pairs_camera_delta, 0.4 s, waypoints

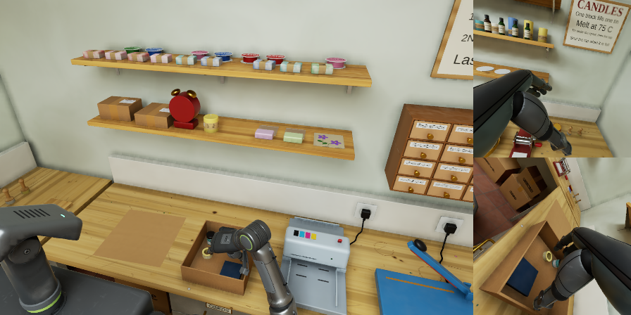R -34 354 1068, 12 57 81, -96 -14 24, 77, tips 18 -9 148, 18 119 149, 8 52 89, -12 48 79, -25 46 71. L -885 -98 965, -23 21 95, 97 17 19, 114, tips 18 13 147, 25 -124 148, 5 -124 149, -15 -125 145, -33 -123 122. Camera 962, 0 -87 -50

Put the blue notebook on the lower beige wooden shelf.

R: position x=+2 y=+46 z=+37 rotation rx=+0.0 ry=-0.4 rz=-0.3 grip=-23 thumb thumb_x=+0 thumb_y=+12 thumb_z=+2 index index_x=+0 index_y=-13 index_z=+2 middle middle_x=+0 middle_y=+0 middle_z=-2 ring ring_x=+0 ring_y=+0 ring_z=-2 little little_x=+0 little_y=+0 little_z=-2 | L: position x=+0 y=+0 z=+0 rotation rx=+0.1 ry=+0.0 rz=+0.0
